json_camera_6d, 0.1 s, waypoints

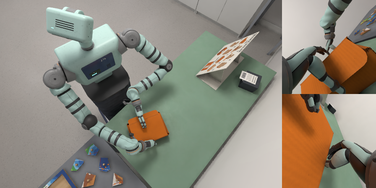R 60 328 1037, 9 40 91, 98 -22 0, 14, tips 14 26 105, 18 52 105, 3 52 105. L 4 184 1060, 24 81 53, -28 -47 84, 81, tips 13 24 95, 18 -102 96, 4 -102 98. Base. Camera 1143, -4 -41 -91
{"right": {"position": [0.060, 0.328, 1.037], "rotation": [-0.200, -0.888, 0.415, 0.975, -0.222, -0.003], "gripper": 0.014, "thumb": [0.014, 0.026, 0.105], "index": [0.018, 0.052, 0.105], "middle": [0.003, 0.052, 0.105]}, "left": {"position": [0.004, 0.184, 1.060], "rotation": [-0.930, 0.349, -0.115, -0.279, -0.468, 0.839], "gripper": 0.081, "thumb": [0.013, 0.024, 0.095], "index": [0.018, -0.102, 0.096], "middle": [0.004, -0.102, 0.098]}, "base": [0.000, 0.000, 0.000]}

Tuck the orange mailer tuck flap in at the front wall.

{"right": {"position": [0.060, 0.327, 1.038], "rotation": [-0.197, -0.888, 0.416, 0.976, -0.218, -0.004], "gripper": 0.013, "thumb": [0.018, 0.027, 0.105], "index": [0.018, 0.052, 0.106], "middle": [0.003, 0.052, 0.105]}, "left": {"position": [0.009, 0.190, 1.044], "rotation": [-0.929, 0.352, -0.112, -0.275, -0.456, 0.847], "gripper": 0.081, "thumb": [0.013, 0.018, 0.098], "index": [0.018, -0.098, 0.098], "middle": [0.004, -0.100, 0.099]}, "base": [0.000, 0.000, 0.000]}
